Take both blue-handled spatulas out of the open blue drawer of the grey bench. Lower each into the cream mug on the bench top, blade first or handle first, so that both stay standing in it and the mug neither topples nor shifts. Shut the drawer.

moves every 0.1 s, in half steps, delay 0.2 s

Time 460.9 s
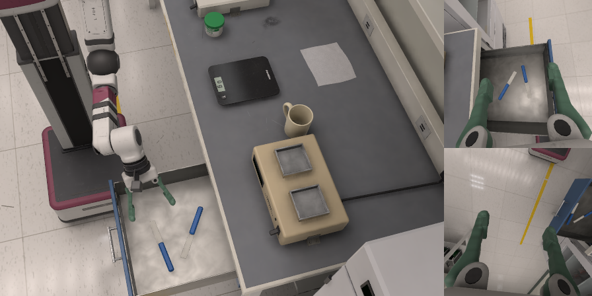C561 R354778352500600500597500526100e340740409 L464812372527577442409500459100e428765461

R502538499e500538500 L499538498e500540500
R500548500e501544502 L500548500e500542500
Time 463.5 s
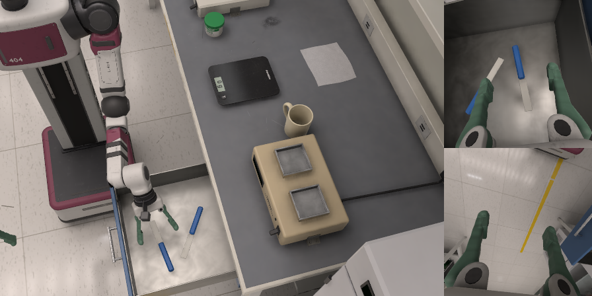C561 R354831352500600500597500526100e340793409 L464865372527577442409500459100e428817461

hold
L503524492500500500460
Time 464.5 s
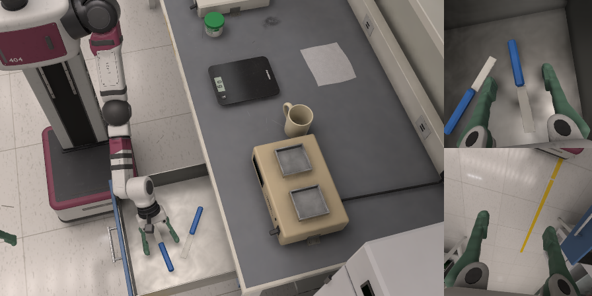C561 R354831352500600500597500526100e340793409 L466879367527577442409500458076e432809449

L500500500500500500460
L498500501502500499460
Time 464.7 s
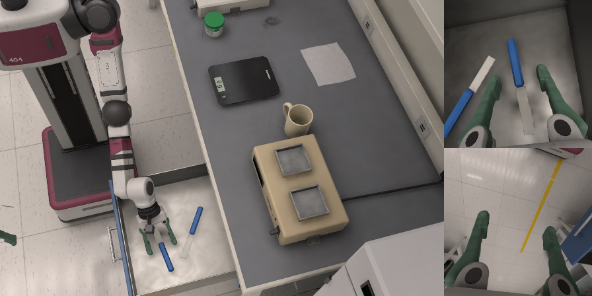C561 R354831352500600500597500526100e340793409 L466880367526576441409500459058e432809449

L498500501500500500460
L500500500500500500465
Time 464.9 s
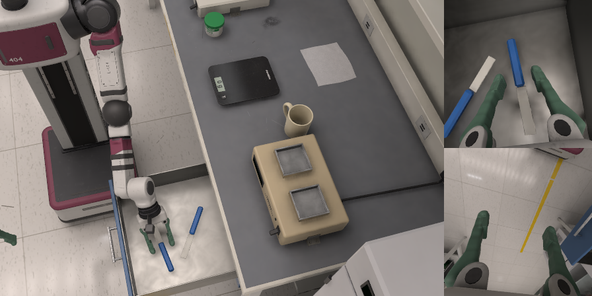C561 R354831352500600500597500526100e340793409 L466880367526577441409500459040e432809449

L500500500
hold
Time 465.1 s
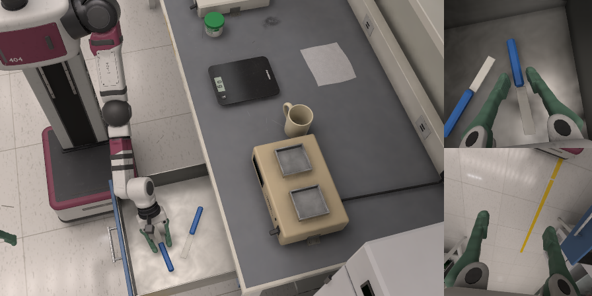C561 R354831352500600500597500526100e340793409 L466880367526577441409500459022e432809449

hold
hold
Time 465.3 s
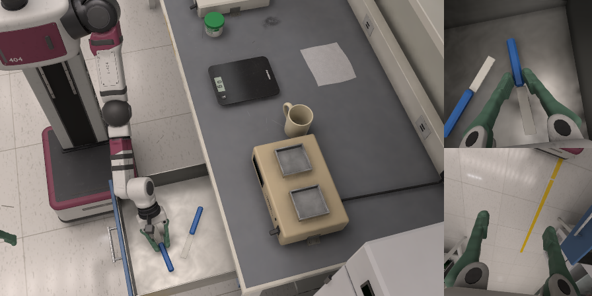C561 R354831352500600500597500526100e340793409 L466880367526577441409500459017e432809449

hold
hold
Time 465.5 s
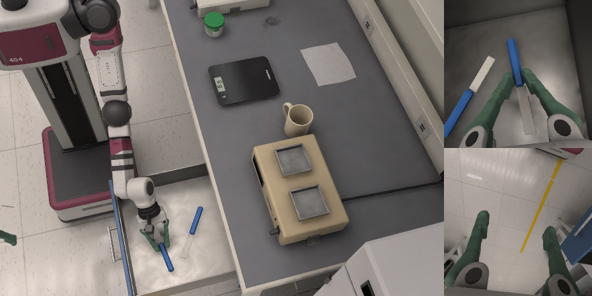C561 R354831352500600500597500526100e340793409 L466880367526577442409500459016e432809449

L497478504
L498456510498498501500
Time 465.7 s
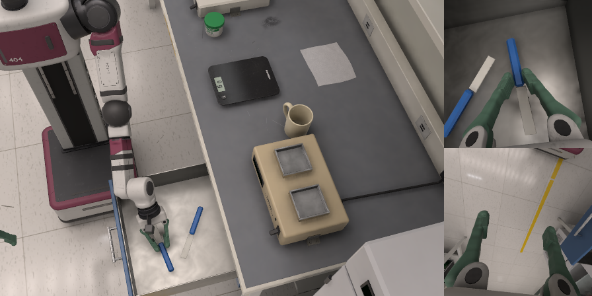C561 R354831352500600500597500526100e340793409 L466880367526577442409500459016e432809449

L501438520497486506500
L505426527495476512500
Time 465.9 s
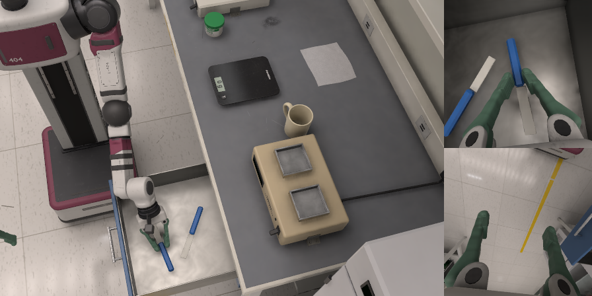C561 R354831352500600500597500526100e340793409 L465876367526577441409500459016e431813454

L512424532492470515500
L520430534491468518500
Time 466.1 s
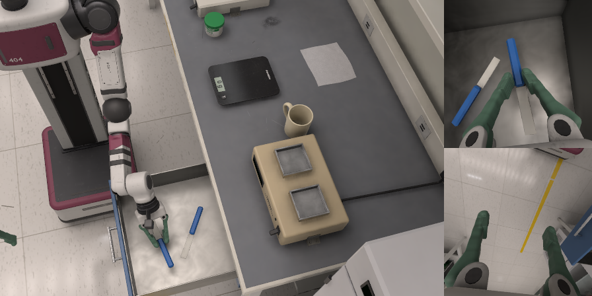C561 R354831352500600500597500526100e340793409 L466869370528577442412496453016e430816459

L525436534491466518500
L526440536490466516500
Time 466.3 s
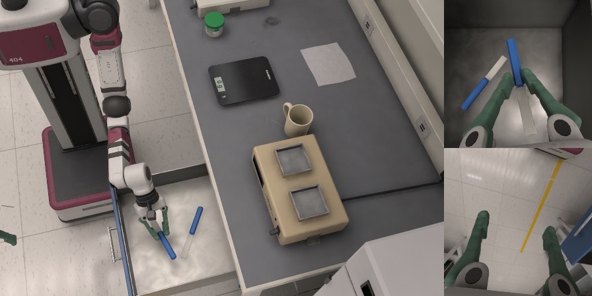C561 R354831352500600500597500526100e340793409 L467861374529577443418489443016e430818463

L525444539492466515500
L524448542492466515500
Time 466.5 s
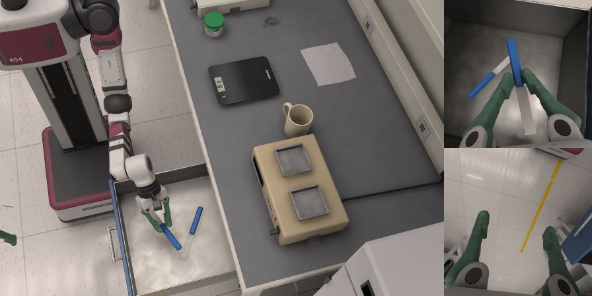C561 R354831352500600500597500526100e340793409 L470854378531577444427482434016e430820465

L524450542490466516500
L523454544490466516500
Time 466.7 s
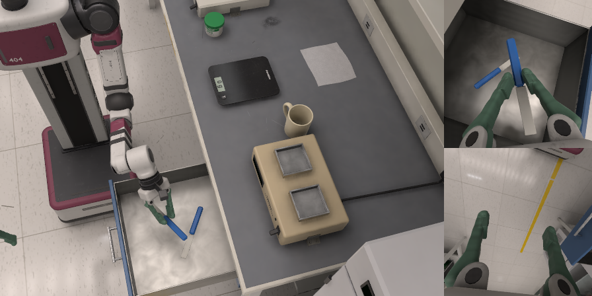C561 R354831352500600500597500526100e340793409 L472848382533577446437475427016e431820467

L523458544492466515500
L521462545492466515500
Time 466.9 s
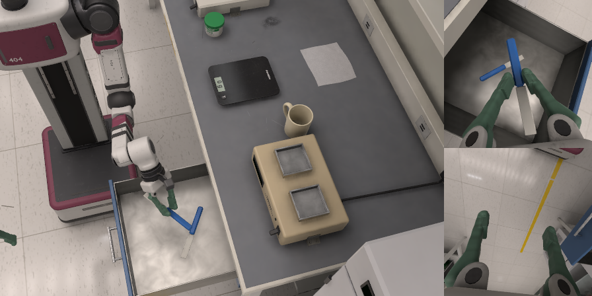C561 R354831352500600500597500526100e340793409 L474843387535577447448469420016e433821469

L521464545490466516500
L521466545490466516500
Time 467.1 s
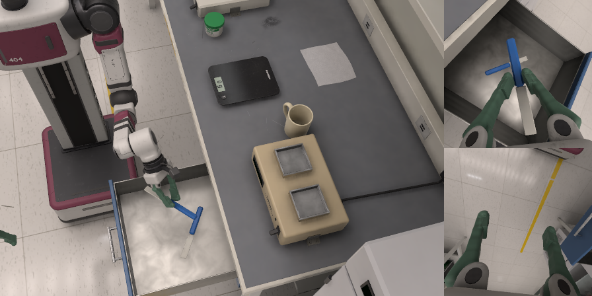C561 R354831352500600500597500526100e340793409 L477838392537578449460464416016e435822471

L523470544490466516500
L525474543490466516500
